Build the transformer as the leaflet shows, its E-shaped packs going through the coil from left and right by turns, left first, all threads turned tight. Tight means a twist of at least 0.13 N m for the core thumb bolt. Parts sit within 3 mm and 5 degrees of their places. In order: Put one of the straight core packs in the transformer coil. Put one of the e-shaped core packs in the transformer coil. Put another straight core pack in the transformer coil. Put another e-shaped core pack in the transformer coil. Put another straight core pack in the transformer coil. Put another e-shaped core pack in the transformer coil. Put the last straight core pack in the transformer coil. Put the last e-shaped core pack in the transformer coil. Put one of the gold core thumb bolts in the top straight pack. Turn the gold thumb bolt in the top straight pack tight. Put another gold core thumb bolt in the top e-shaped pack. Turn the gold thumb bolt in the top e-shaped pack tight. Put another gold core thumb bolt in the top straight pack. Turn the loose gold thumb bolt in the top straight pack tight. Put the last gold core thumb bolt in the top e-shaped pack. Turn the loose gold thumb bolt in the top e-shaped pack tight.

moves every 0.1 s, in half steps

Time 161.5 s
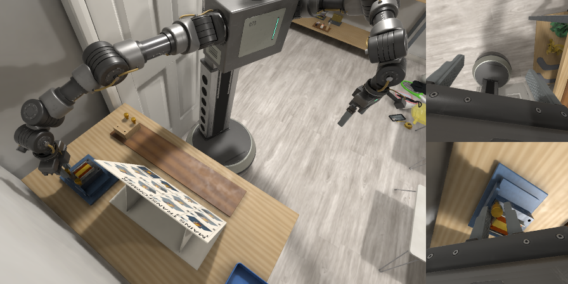C555 R378706349500600501477499597025e429616394 L641660391500600500416500445110e644584454

R500500500500376498500
R500500502498376500500
R502500500498376500500
R502500502500376500500
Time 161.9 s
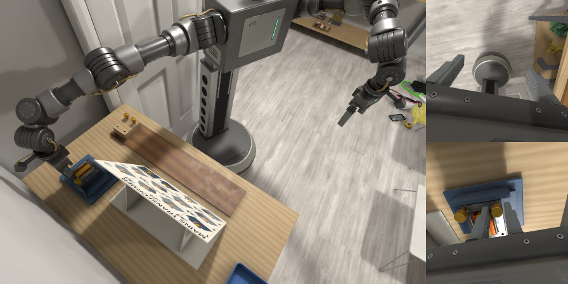C555 R378706349500600500416500554025e428621395 L641660391500600500416500445110e644584454

R500498500500376500500e492520510
R500498500500376498500e494506506
R502500500500376498500e498500502
R502500500500378500500e500502500
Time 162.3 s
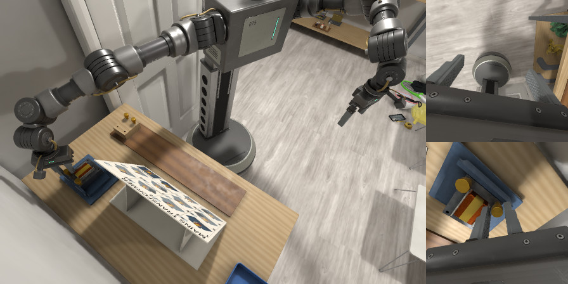C555 R378706349500600500405500468025e427624396 L641660391500600500416500445110e644584454

R500500500500378500500e500500500
R500498500500376500500e500500502
R500500502500374500500e500500500
R500500502500376500500e500500500
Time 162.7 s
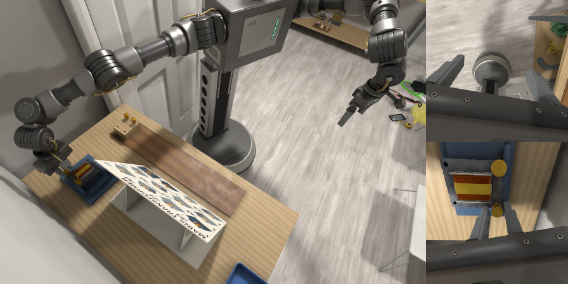C555 R378706349500600500465500406025e427624396 L641660391500600500416500445110e644584454

R500498500500376500500e500498500
R500498500500402500474
R500500500500448500500
hold
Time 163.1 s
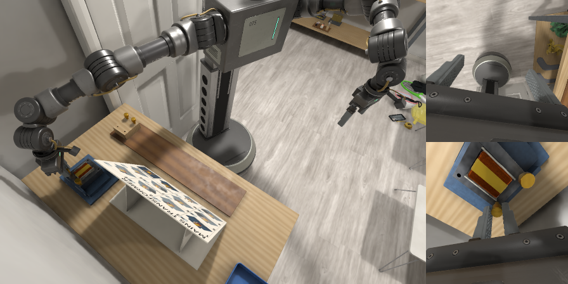C555 R378706349500600500531500405019e426625396 L641660391500600500416500445110e644584454

hold
R500500502500528500500
R500500500500574500500
R500500500500610500500
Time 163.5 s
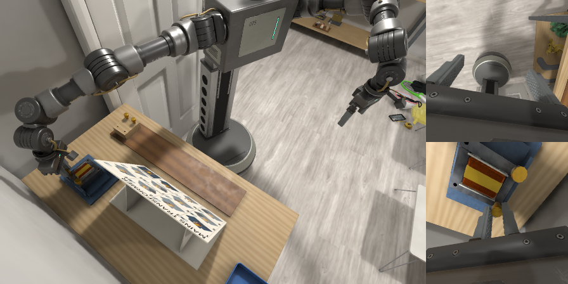C555 R378706349500600500498500400018e427623396 L641660391500600500416500445110e644584454

R500500500500624500500
R500500500500624500500
R500500500500624500500
R500500500500624500500
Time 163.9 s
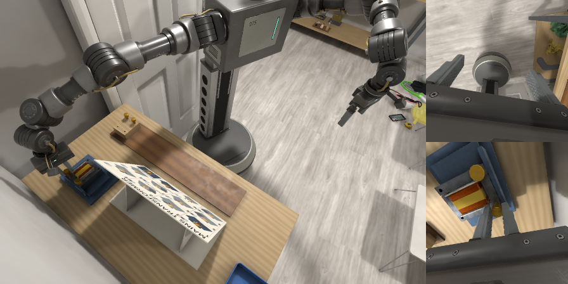C555 R378706349500600500421500439018e429618394 L641660391500600500416500445110e644584454

R500500500500624500500
R500500500500624500500
R500500502500624500500
R500500502500624500500
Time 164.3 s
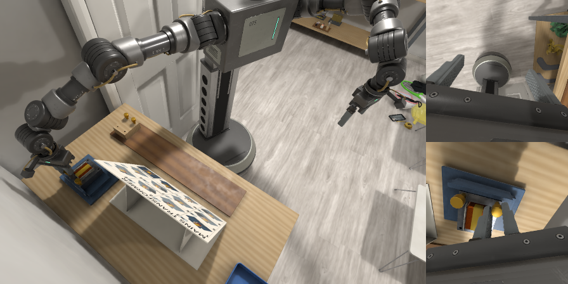C555 R378706349500600500401500512018e429614395 L641660391500600500416500445110e644584454

R500500500500624500500
R500500502500624500500
R500500502500624500500
R500500502500624500500
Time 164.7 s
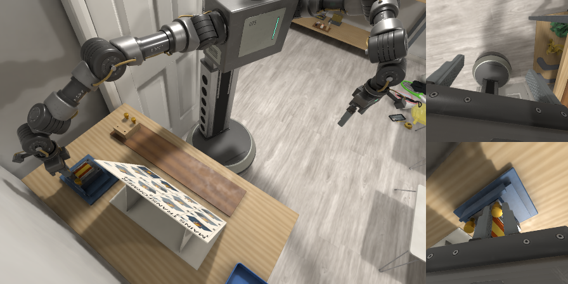C555 R378706349500600500456500590018e428613396 L641660391500600500416500445110e644584454

R500500502500624500500e498504502
R502500502500624500500
R500500502500624500500e500500500
R500500502500624500500
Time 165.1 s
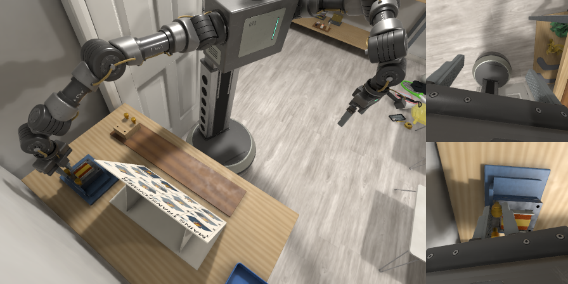C555 R378706349500600500542500591018e428614396 L641660391500600500416500445110e644584454

R500500502500624500500e502496498
R500500502500624500500
R500500502500626500500
R502500502500600500500e500498500
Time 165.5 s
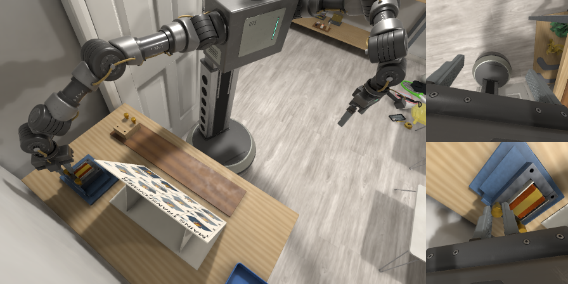C555 R378706349500600500597500526019e427614396 L641660391500600500416500445110e644584454

R502500500500550500500
hold
hold
hold
R500500500500500500511
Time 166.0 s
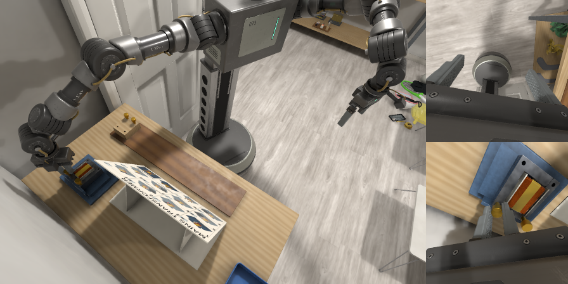C555 R378706349500600500599500513018e428614396 L641660391500600500416500445110e644584454

hold
hold
hold
R500490500
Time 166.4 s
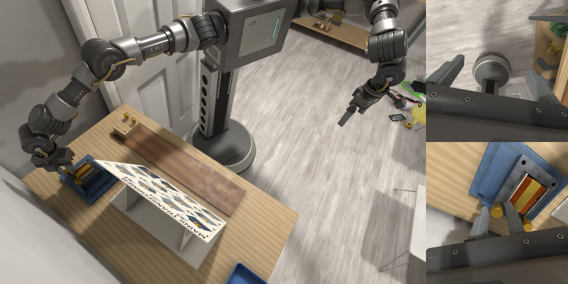C555 R378706349500600500599500513029e428614396 L641660391500600500416500445110e644584454

R500472502
R512468514500488500500
R529480541500466500500e505424516
R546494570502444500500e518406515
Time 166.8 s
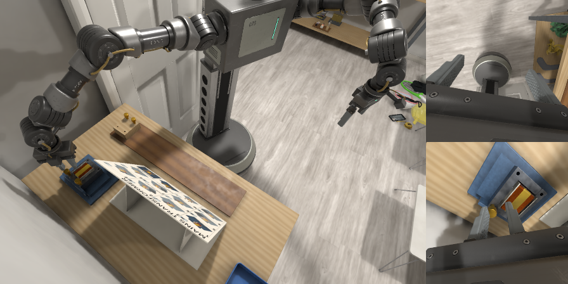C555 R382702354500600500596500529029e428605398 L641660391500600500416500445110e644584454

R557498590502434500500e534408501
R563500596500428500500e549422486
R565502596500426498500e553442478
R565504594500424498500e549456480
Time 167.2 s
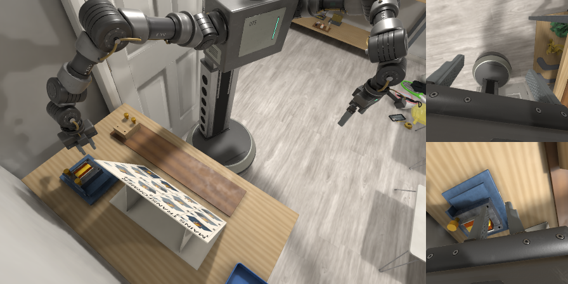C555 R395702373500600500569501573029e437588396 L641660391500600500416500445110e644584454

R565506594502424498500e543466483
R563504596502426500500
R563502596502426500500
R565504596502424498500
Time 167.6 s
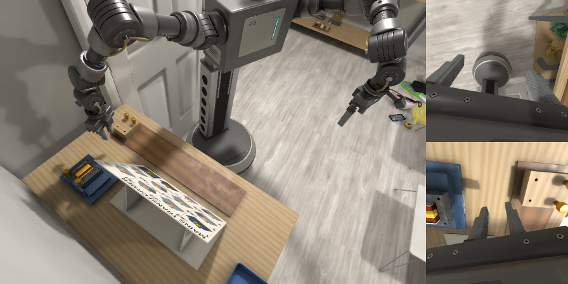C555 R406702391499600500528501596029e445582392 L641660391500600500416500445110e644584454

R565504596502422498500
R563504594500424498500
R561504592500426500500e498500502
R553504582500436500500
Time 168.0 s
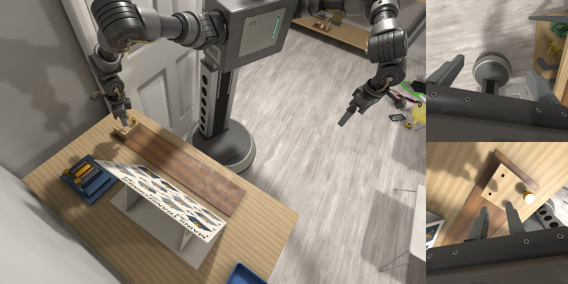C555 R419703410499600500475500597029e448581391 L641660391500600500416500445110e644584454

R540502561502452498500
R523502537502470498500
R510502514
R502500502500496500500
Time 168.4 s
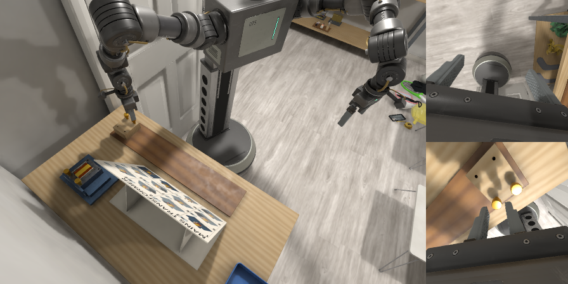C555 R425704419500600500452500588029e446582392 L641660391500600500416500445110e644584454

hold
hold
R500512502
R500526500
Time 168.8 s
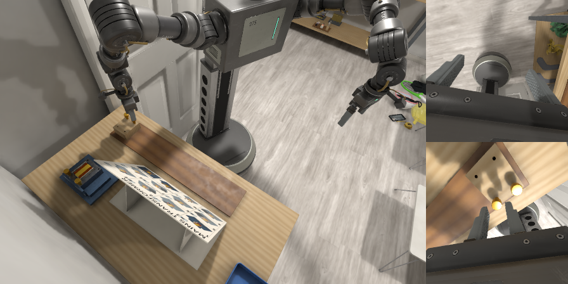C555 R425705419500600500452500588029e446583392 L641660391500600500416500445110e644584454

R500530500
R500524500
R500516502
R502510500
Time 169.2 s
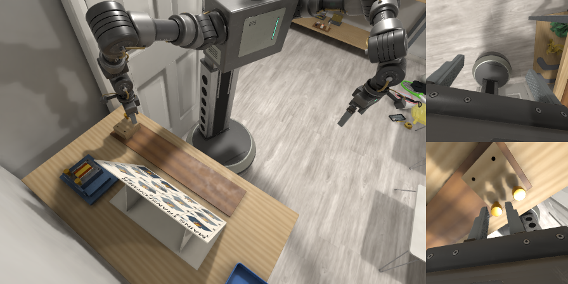C555 R425710419500600500452500588029e443587391 L641660391500600500416500445110e644584454

hold
R500502500500500500470
hold
hold
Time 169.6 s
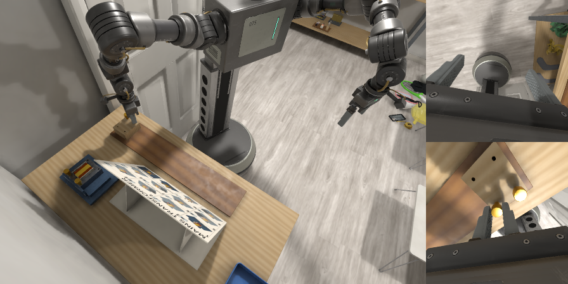C555 R425710419500600500452500588019e443587391 L641660391500600500416500445110e644584454

hold
R500498500
R500488500
R500476500
R502464502
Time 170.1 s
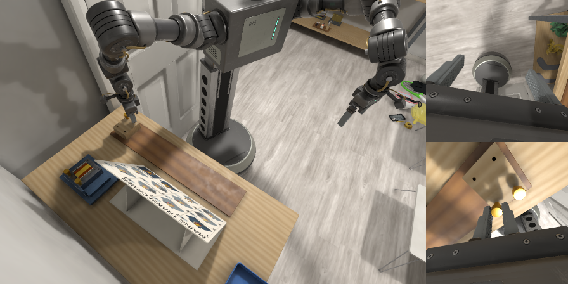C555 R425708418500600500452500588018e444586391 L641660391500600500416500445110e644584454

R502458502
R500460500
R500464500
R500456498500498500500
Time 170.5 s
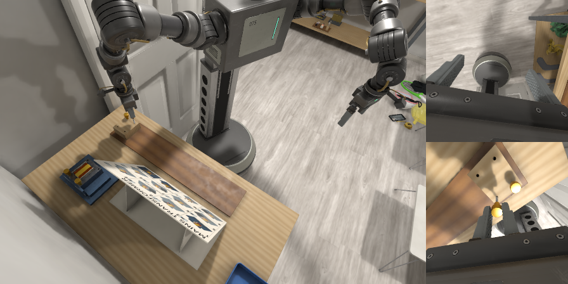C555 R425700419500600500452500588018e449580391 L641660391500600500416500445110e644584454

R496446490500490500500e534454509
R487448462500466500500
R476458433500440500500
R469476409500422500500
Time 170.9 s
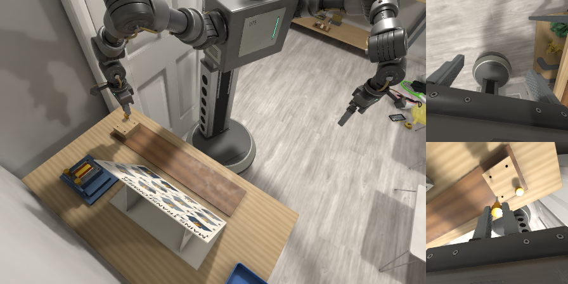C555 R422690411500600500433500575018e457572392 L641660392500600500416500445110e644584454

R465494399500414500500
R464502397500410500500
R463500399500408500500
R465498401498410500500e499524484
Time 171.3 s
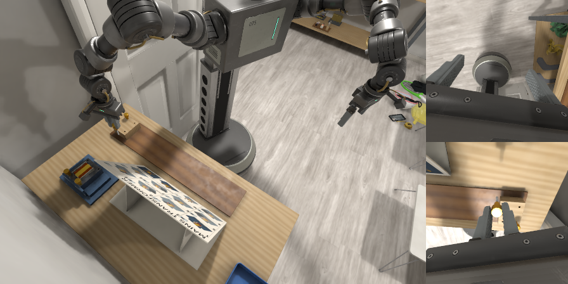C555 R416689393500600501404500528018e461576387 L641660391500600500416500445110e644584454

R467498399498412500500e492528486
R466500397498410500500
R463502399500410500500
R465504403498414500500
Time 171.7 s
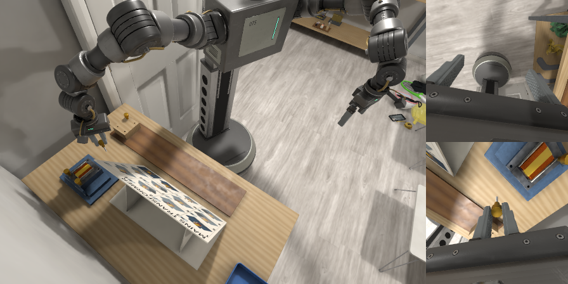C555 R408689369500600501410501457018e459583383 L641660391500600500416500445110e644584454

R469510411498422500500
R480524441498446500500
R491534474498474500500
R496526492
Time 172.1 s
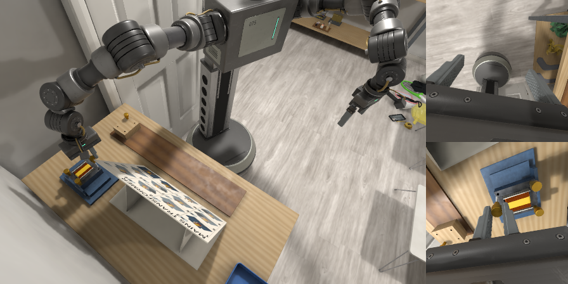C555 R403694356501600500434501425018e454593381 L641660391500600500416500445110e644584454

hold
hold
R502498502
hold
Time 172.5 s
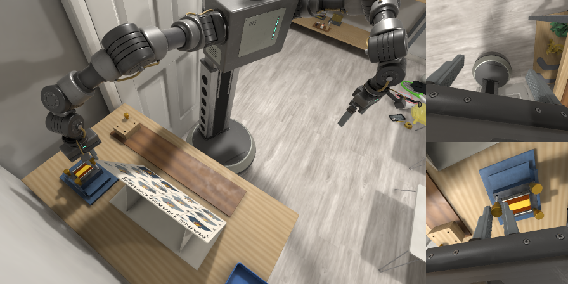C555 R403695356500600500434500425018e454594381 L641660391500600500416500445110e644584454

hold
R500502500
R500504500
hold
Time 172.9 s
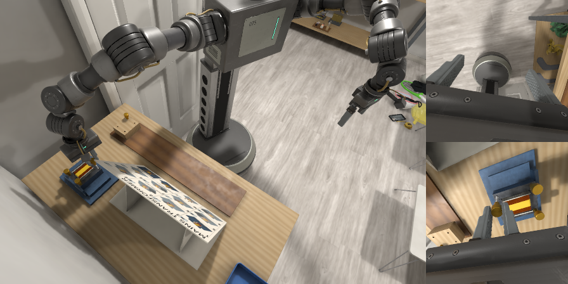C555 R403696356500600500434500425018e454594381 L641660391500600500416500445110e644584454

R500504502
R502504502
R502506502
R500506500
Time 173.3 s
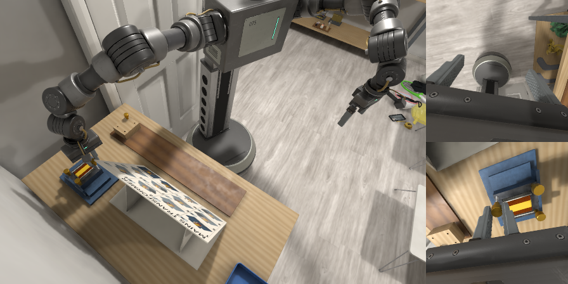C555 R403697356500600500434500425018e454595381 L641660391500600500416500445110e644584454

hold
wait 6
R502498500
hold
hold
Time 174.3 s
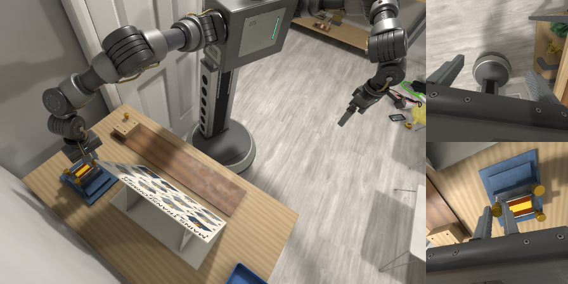C555 R403697356500600500434500425018e454595380 L641660391500600500416500445110e644584454

hold
R500506502
R500512502500498500500
R500516500
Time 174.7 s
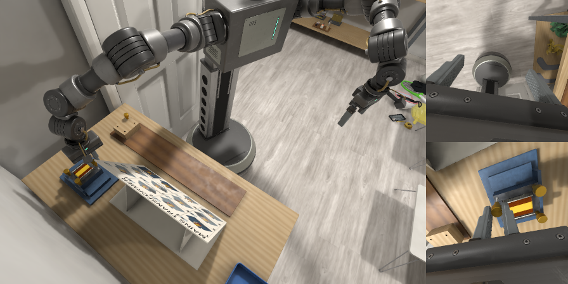C555 R403699356500600500435500424018e453596380 L641660391500600500416500445110e644584454

R500516500500498500500
R500518500500498500500
R500516500500498500500
R502514500500498500500
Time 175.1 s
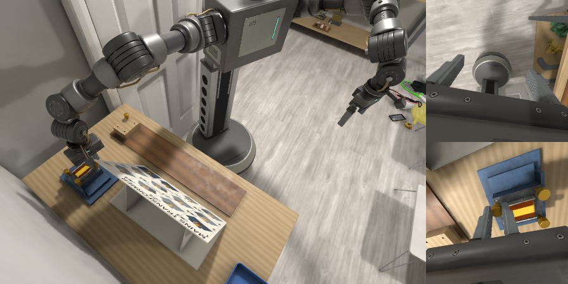C555 R403703356500600500436500423018e453599380 L641660391500600500416500445110e644584454

R502512500
R502510500
R502508500
R502506500
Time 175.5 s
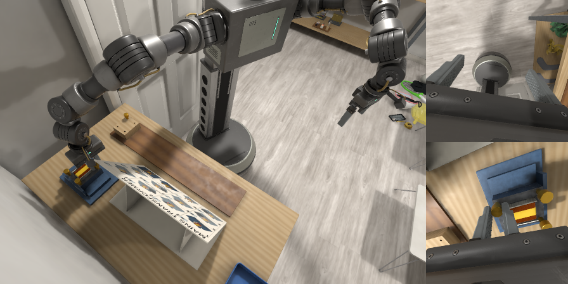C555 R403705356500600500436500423018e453600379 L641660391500600500416500445110e644584454

R502504502500506500500
R502502502500546500500e488486512
R502502502500588498500
R502502502500612498500
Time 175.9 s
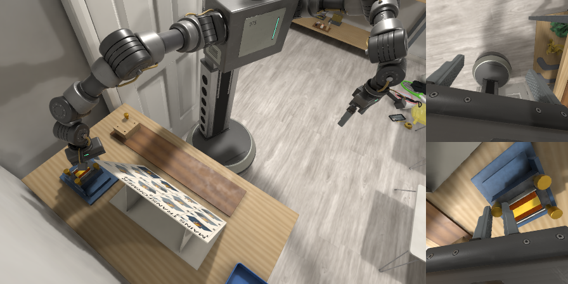C555 R403705356500600500411500454018e451598381 L641660391500600500416500445110e644584454

R502500502500616498500
R502502502500618500500
R502502502500618500500
R502502502500618500500e471482527
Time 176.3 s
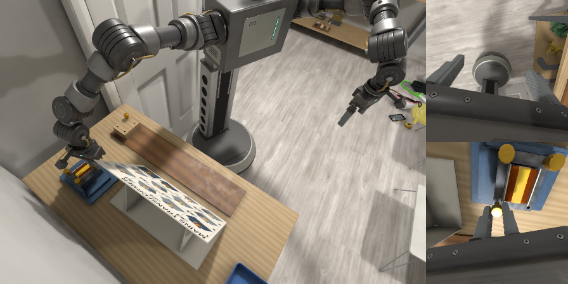C555 R403705356500600500406500535018e447594385 L641660391500600500416500445110e644584454

R502500502500618500500
R502500502498618498500
R502502502498618500500
R502500502500616500500
